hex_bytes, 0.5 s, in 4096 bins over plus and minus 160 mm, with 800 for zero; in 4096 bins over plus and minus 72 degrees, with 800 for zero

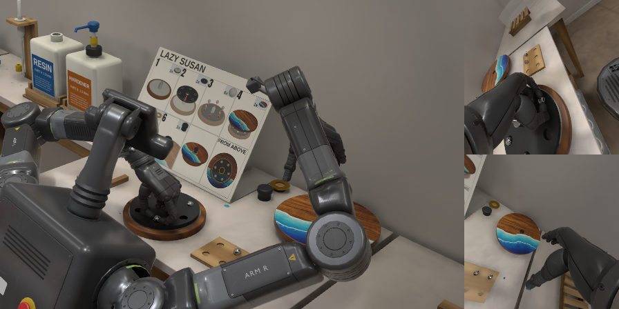R 199 645 1249, 0 100 0, 73 0 69, 96, tips 15 -12 123, 21 106 124, 4 106 125, -13 107 122, -28 104 102. L -105 864 1356, 0 100 0, -86 0 50, 6, tips 18 -32 107, 18 -60 108, 6 -45 62, -10 -42 56, -22 -42 51. Camera 890, 3 45 89, 100 -7 0

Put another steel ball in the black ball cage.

8057FC7FD8008008000008008008008008008008008008008008008008008008008007276478008037CED697FF8698127F477180380080D8348077FA81F7FB80D828
